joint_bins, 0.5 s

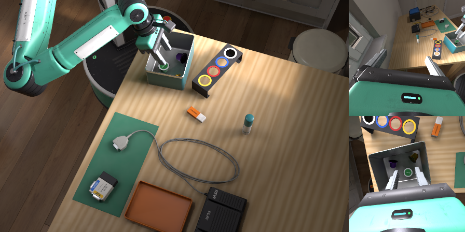R joints 66 41 -60 130 -110 95 39, 481 -108 902, 27 24 -93, 66 -75 0, 46. L joints 40 54 6 114 93 -79 143, 568 353 1136, 64 -67 -38, -76 -49 -43, 110. Torso joints 519. Camera 1146 -440 1973, -39 21 -90, 53 85 -4

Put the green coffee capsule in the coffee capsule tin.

147 143 160 149 162 135 137 185 128 128 128 128 128 128 128 255 128
